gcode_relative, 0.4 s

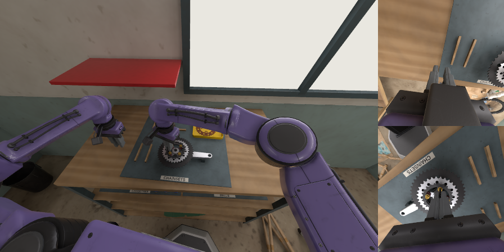R 434 179 119, 0 0 -100, 24 97 0, 4. L 398 406 123, 0 0 -100, 13 -99 0, 16. Base. Head 13 46. Camera 129 18 597, 68 15 -72, 22 -98 0

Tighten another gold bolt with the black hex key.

T1 G91 G1 X0.8 Y4.9 Z-1.8 A-0.1 B-0.5 C41.5 S0.0
